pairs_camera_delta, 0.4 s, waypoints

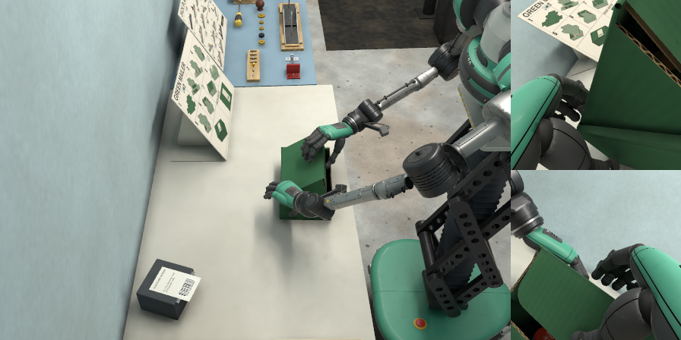R 189 -27 1669, -46 86 22, -74 -23 -64, 66, tips 15 6 125, 21 87 125, 4 88 126, -12 88 121, -27 90 109. L 85 98 1665, -19 46 86, 55 78 -29, 62, tips 15 -9 124, 21 -86 125, 4 -85 125, -12 -86 122, -28 -88 109. Base. Camera 2085, -4 -72 -69

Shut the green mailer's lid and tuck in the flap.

R: position x=-6 y=+4 z=+1 rotation rx=-0.4 ry=+2.5 rz=-3.0 grip=-3 thumb thumb_x=-2 thumb_y=+4 thumb_z=+0 index index_x=+0 index_y=+0 index_z=+0 middle middle_x=+0 middle_y=+0 middle_z=+0 ring ring_x=+0 ring_y=+0 ring_z=+0 little little_x=+0 little_y=+0 little_z=+0 | L: position x=+1 y=+0 z=+0 rotation rx=+0.0 ry=+0.1 rz=+0.1 grip=-1 thumb thumb_x=+0 thumb_y=+0 thumb_z=+0 index index_x=+1 index_y=+2 index_z=+0 ring ring_x=+0 ring_y=+0 ring_z=+0 little little_x=+0 little_y=-1 little_z=+0 | base forward=+0 left=+0 turn_left=+0.0
